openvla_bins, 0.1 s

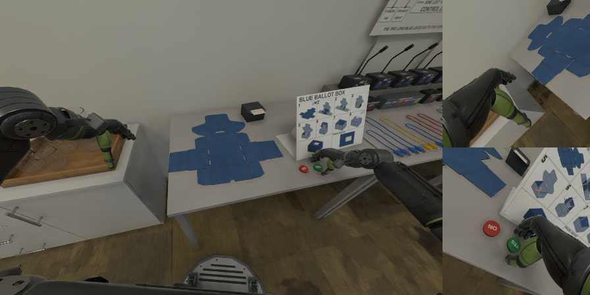R 453 88 686, -1 65 76, -21 -74 63, 57, tips 15 11 125, 21 83 126, 4 83 126, -12 83 122, -27 85 109. L -304 7 451, 0 69 72, -6 72 -69, 96, tips 15 12 123, 21 -106 124, 4 -106 125, -13 -107 122, -28 -104 102. Base. Head 3 46. Camera 573, 0 -69 -72

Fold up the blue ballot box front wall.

126 119 118 128 128 128 151 128 128 128 128 128 128 128 128 128 128 128 128 128 128 128 134 124 140 132 128 128 216 128 127 128 128 130 128 128 129 128 128 129 128 128 129 129 128 128 128 128 128
